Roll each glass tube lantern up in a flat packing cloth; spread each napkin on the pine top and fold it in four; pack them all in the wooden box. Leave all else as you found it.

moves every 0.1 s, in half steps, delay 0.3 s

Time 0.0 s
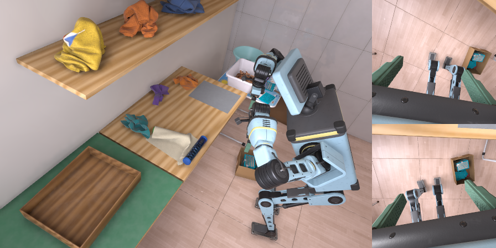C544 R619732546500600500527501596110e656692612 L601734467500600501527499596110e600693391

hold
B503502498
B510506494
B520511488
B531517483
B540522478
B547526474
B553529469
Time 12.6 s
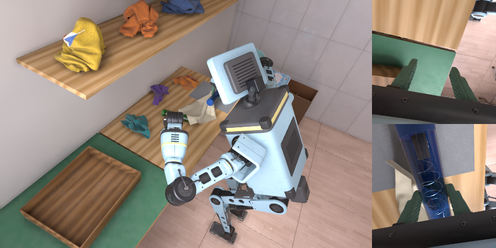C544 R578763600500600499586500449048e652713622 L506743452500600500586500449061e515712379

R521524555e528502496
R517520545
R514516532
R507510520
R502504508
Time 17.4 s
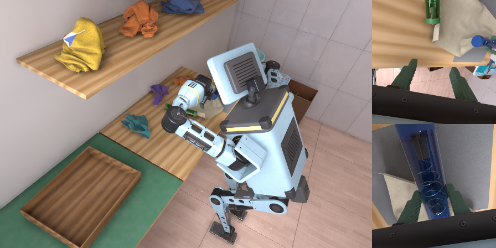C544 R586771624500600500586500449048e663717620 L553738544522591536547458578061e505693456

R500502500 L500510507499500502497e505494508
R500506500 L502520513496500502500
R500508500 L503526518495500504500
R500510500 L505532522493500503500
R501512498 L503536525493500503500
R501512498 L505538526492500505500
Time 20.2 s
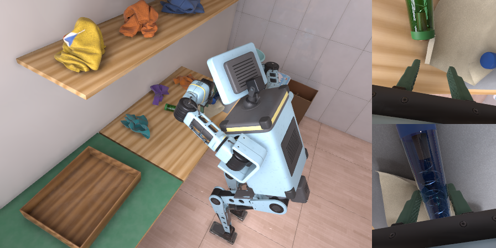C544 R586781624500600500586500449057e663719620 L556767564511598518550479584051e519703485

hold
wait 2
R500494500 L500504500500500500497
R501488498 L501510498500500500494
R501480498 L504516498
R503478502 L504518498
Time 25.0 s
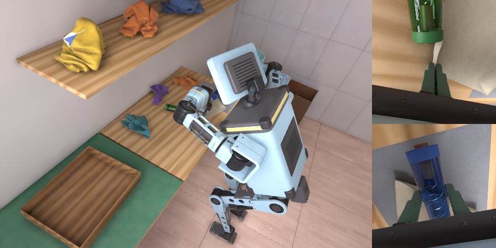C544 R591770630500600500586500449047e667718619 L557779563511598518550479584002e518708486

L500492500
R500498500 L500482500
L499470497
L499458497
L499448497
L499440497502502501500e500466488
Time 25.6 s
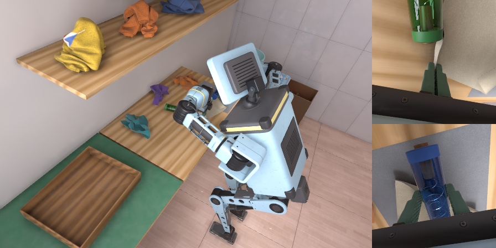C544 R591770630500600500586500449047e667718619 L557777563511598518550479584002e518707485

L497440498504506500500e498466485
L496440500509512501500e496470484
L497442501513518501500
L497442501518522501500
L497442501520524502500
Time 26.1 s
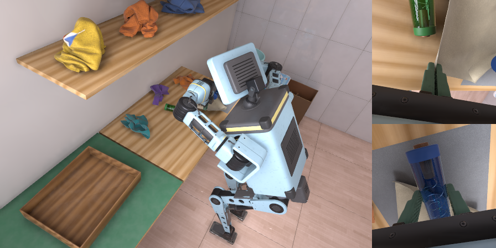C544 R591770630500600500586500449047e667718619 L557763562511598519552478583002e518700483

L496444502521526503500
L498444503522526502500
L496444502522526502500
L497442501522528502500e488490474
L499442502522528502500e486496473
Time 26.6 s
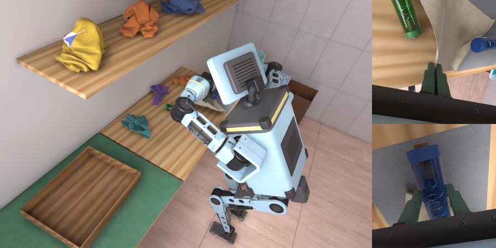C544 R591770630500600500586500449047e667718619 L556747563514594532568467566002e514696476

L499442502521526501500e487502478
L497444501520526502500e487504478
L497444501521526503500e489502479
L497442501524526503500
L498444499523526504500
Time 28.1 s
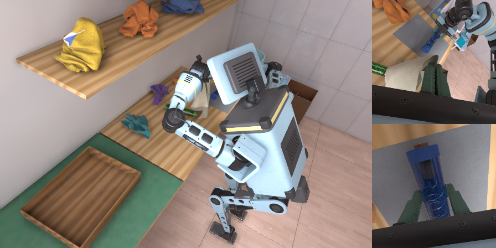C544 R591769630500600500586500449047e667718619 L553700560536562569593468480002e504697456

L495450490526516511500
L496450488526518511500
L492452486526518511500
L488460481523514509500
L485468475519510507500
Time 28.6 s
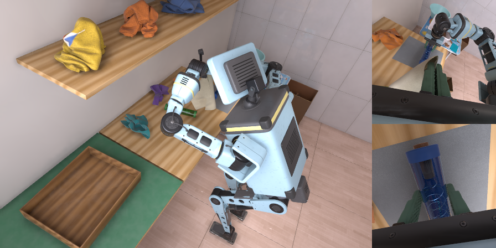C544 R591770630500600500586500449047e667718619 L552687557542548577590486460002e502701454

L479478464511508504500e490510466
L473488456506504501500e489510461
L470494449502502501500e489514456
L469500446
L466502447
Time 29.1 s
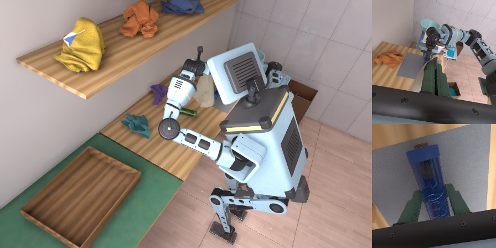C544 R591770630500600500586500449047e667718619 L548678551547538580586499449002e500704449

L466500447
L466500447
L469500446
L469500446e498512452
L466500447e500508449
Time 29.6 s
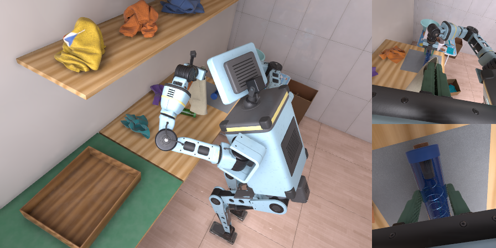C544 R591770630500600500586500449047e667718619 L539677537548537580586500449002e498708437

L466500447e501514456
L468500448e501518463
L471500452e503512464
L475500460e503510467
L481500473e502506480
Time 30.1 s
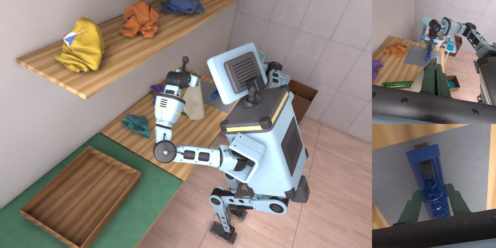C544 R591770630500600500586500449047e667718619 L529678521548537580586500449002e497713423

L489500484e502504485
L495500492
hold
hold
hold
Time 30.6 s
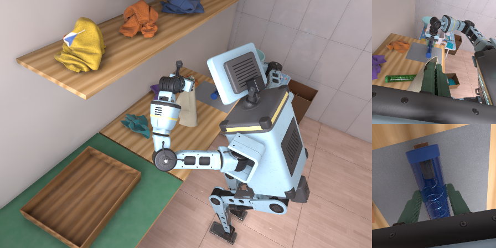C544 R591770630500600500586500449047e667718619 L524677513548538580586500449002e498714418

hold
hold
hold
hold
hold
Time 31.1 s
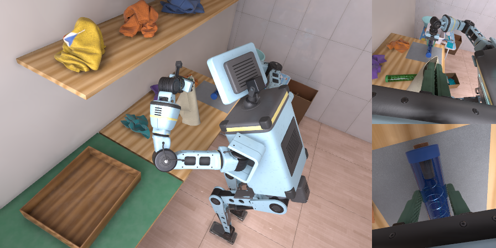C544 R591770630500600500586500449047e667718619 L524678513548538579586500449002e498714417

hold
hold
hold
hold
hold
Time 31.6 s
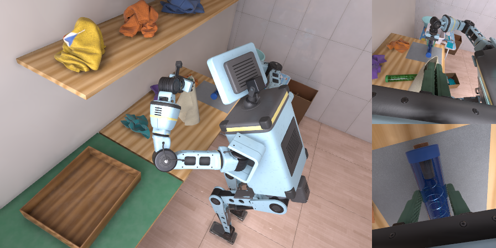C544 R591770630500600500586500449047e667718619 L524678513548538579586500449002e498714417

hold
hold
hold
hold
hold
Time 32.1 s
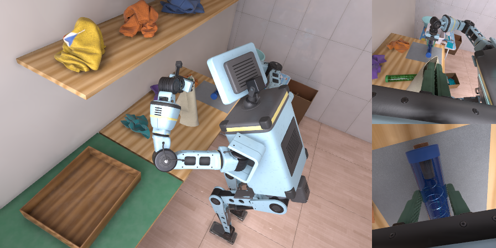C544 R591770630500600500586500449047e667718619 L524678513548538579586500449002e498714417

hold
hold
hold
hold
hold
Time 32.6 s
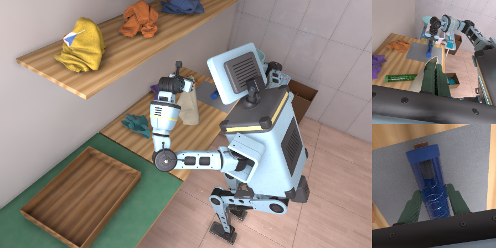C544 R591770630500600500586500449047e667718619 L524678513548538579586500449002e498714417

hold
hold
hold
hold
hold
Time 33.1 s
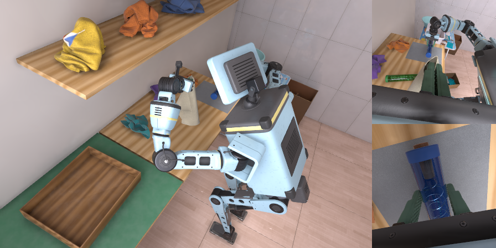C544 R591770630500600500586500449047e667718619 L524678513548538579586500449002e498714417

hold
hold
hold
hold
hold
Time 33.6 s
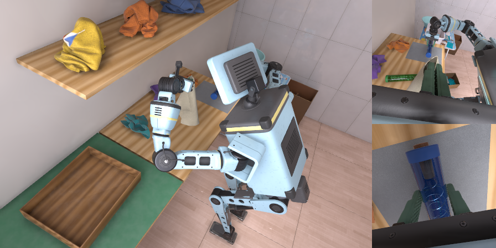C544 R591770630500600500586500449047e667718619 L524678513548538579586500449002e498714417

R500502500
R500506500
R500512500
R498518499
R498522499
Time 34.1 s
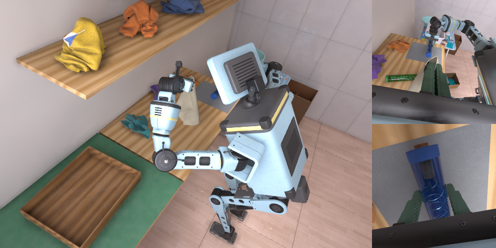C544 R591770630500600500586500449047e667718619 L524678513548538579586500449002e498714417

R498526499
R500526500
R499522502
R499520502
R500518500e499496502
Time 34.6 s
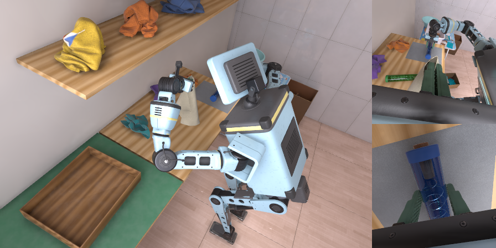C544 R590776630500600500586500449047e667719620 L524678513548538579586500449002e498714417

R500514500
R498508499
hold
R500502500
hold
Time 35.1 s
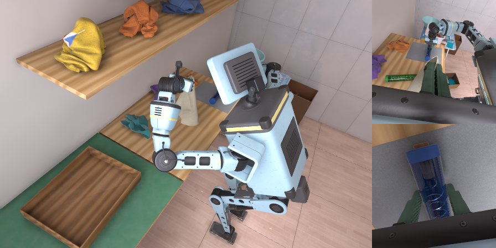C544 R590781631500600500586500449047e666719620 L524678513548538579586500449002e498714417

hold
hold
hold
hold
hold
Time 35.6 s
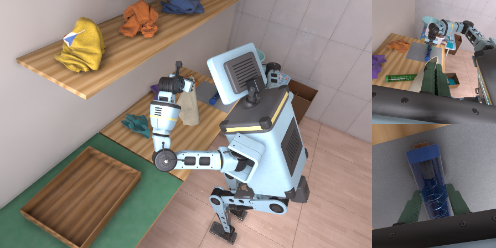C544 R590781631500600500586500449047e666719620 L524678513548538579586500449002e498714417

hold
hold
hold
R500500500500500500509
hold
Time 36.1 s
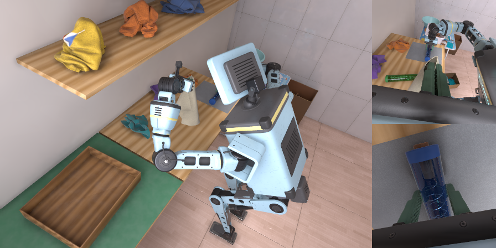C544 R590781631500600500586500449047e666719620 L524678513548538579586500449002e498714417

R500500500500500500513
hold
R500494500
R500480500
R500464500
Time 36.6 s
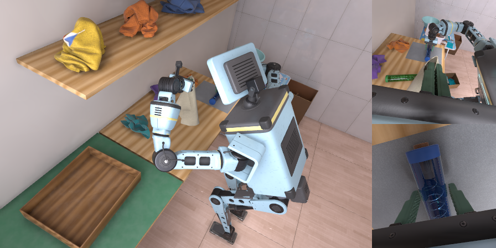C544 R590781631500600500586500449060e666719620 L524678513548538579586500449002e498714417

R499452497
R499448497500500500503
R500448500
R500446500
R498454499
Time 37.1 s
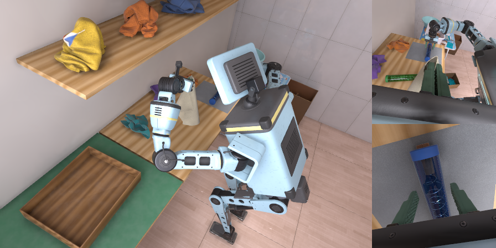C544 R590774630500600500586500449060e667718620 L524678513548538579586500449002e498714417

R498466499
R500480500
hold
hold
R500500500
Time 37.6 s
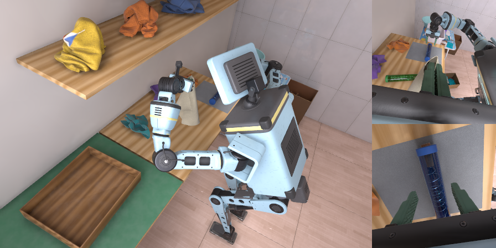C544 R590761630500600500586500449063e666716620 L524678513548538579586500449002e498714417

hold
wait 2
R500498500
R500494500e500498500 L500502500e502500497
R500488500 Le502498492
R500482500e498494499 Le503494490
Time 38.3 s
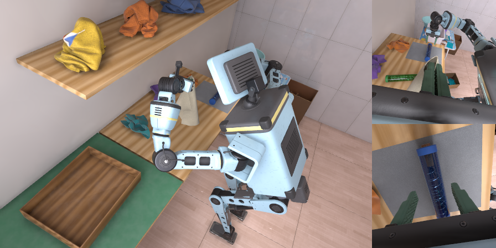C544 R590761630500600500586500449063e666716620 L524678513548538579586500449002e498714417

R500476500e498492499 Le503494490
R500472500e498484499 Le505490487
R500468500e498480499 L500502500e507488485
R500464500e498478499 Le507488485
R500462500e497480498 Le505488487
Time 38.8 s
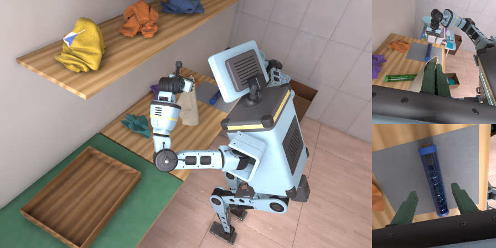C544 R590756630500600500586500449063e666715620 L524678513548538580586500449002e498713416

R500460500502500501500e496482500 Le507490488
R499456502e496476500 L500502500e508486486
R500456500e496470500 Le509484485
R500460500e496470500 Le509482485
R500462500e496472500 Le509482485
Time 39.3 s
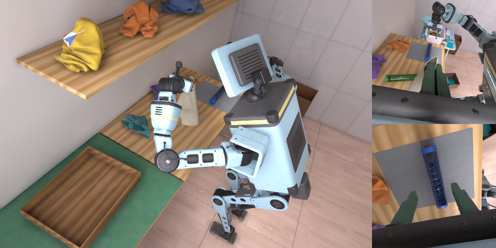C544 R590745630499600500586501449063e665709619 L524678513548537580586500449002e500710412

R500464500e496474500 L501500498e510482487
R500466500e497472498 Le511480486
R500470500e499468497 Le512476484
R500474500e498474496 L500500500e510478487
R500478500e497484498 Le508484491
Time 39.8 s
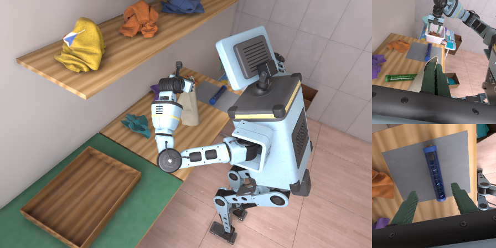C544 R590734630499600500586501449063e664701619 L524678513548537580586500449002e503705408

R500484500e494494499 L500500500
R500490500 L500498500
R500496500498500499500
hold
hold
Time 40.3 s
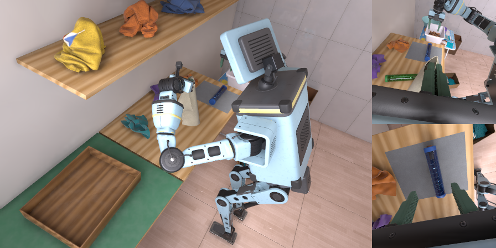C544 R590728630499600500586501449063e663696618 L524678513548537580586500449002e505700405

hold
hold
R495500490498500503500 L500498496498500503500
R490500478492500505500 L501500491495500504500
R483502459486500508500 L501500487489500507500
R475504441481500512500 L504500481482502510500
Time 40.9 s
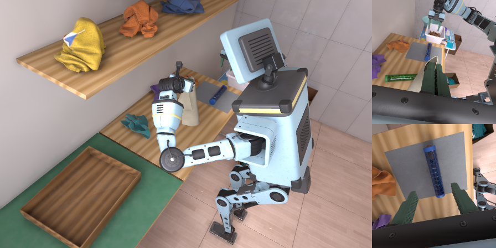C544 R590728630500600500586500449063e663696618 L524678513548538580586500449002e505700405

R470504426475500515500 L504500477478502513500
R466504417471500517500 L505502473476500513500
R464504413468500518500 L502502469475500515500
R464504413469500516497 L502502469475500515500
R462504412469500516500 L502502473475500515500e499462506
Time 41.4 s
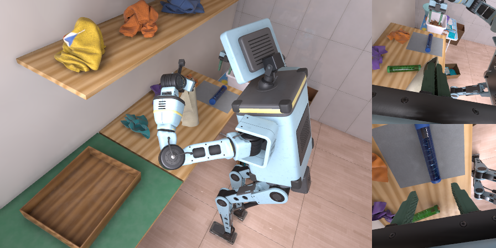C544 R584729618491599485586500449063e663698618 L525678509545550574586500448002e505695405

R460504411470500519500 L499502474475500515500e499460509
R461506414471500517500 L496502476474500517500e498462515
R460506411471500517500 L495502478471502517500
R460506411471500517500 L492502481472500516500
R460506411471500517496 L491500480472500516500
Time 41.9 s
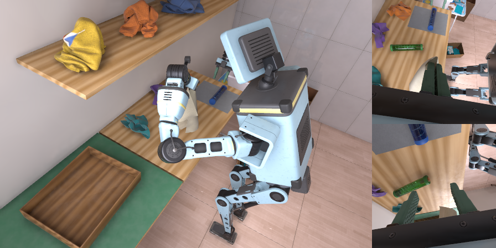C544 R574730594475588459586500449060e662701618 L525679501536572560586500449002e504685406

R460508411472500516500 L489502479471500517500
R462506412472500516500 L491500480471500517500
R461506414473500519500 L491500480474500517500e506456517
R461506414473500519496 L491500480474500517500e510448511
R462506412471500517500 L492500479471500517500e513444510
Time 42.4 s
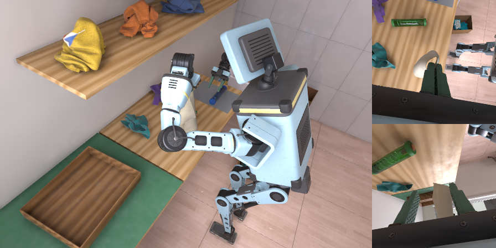C544 R562733567462567436586500449056e656712616 L522679495521591535586500449002e504674414

R462504416472500516500 L491500480472502516500e513448513
R467504427476502513500 L490498482476502513500e513458510
R473504437480502514500 L491498483480500514500e514460504
R481502454485500510500 L496498488485500510500e512466503
R487502471490500505500 L500498493490500505500e510476503
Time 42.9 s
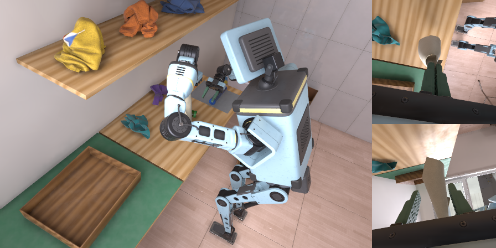C544 R552734546455545423586500449052e649723612 L520680490508599513586500448002e506663416

R494500487 L499500497495500504500
R498500496499500502500
hold
hold
hold
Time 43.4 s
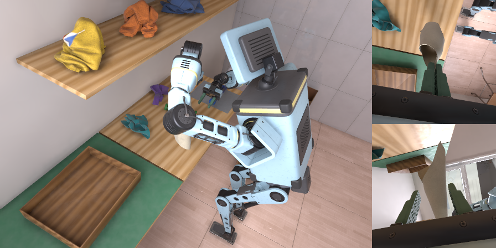C544 R547735535451532419586500449052e645731608 L519679487500600500586500448002e509656417

hold
hold
hold
hold
hold
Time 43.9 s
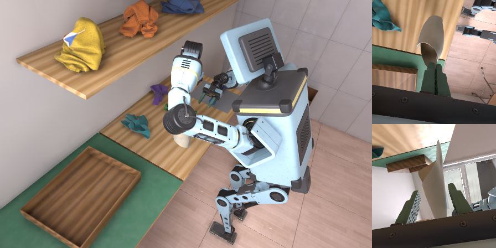C544 R547735535451531419586500449052e645731608 L519679487499600500586501448002e509656417

hold
hold
hold
hold
hold
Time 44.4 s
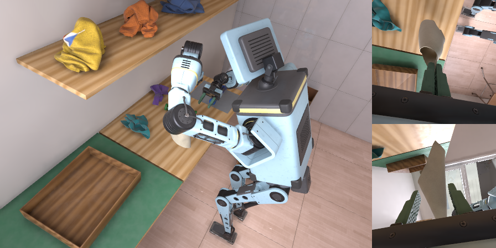C544 R547735535451531419586500449052e645731608 L519679487499600500586501448002e509656417

hold
hold
hold
hold
hold
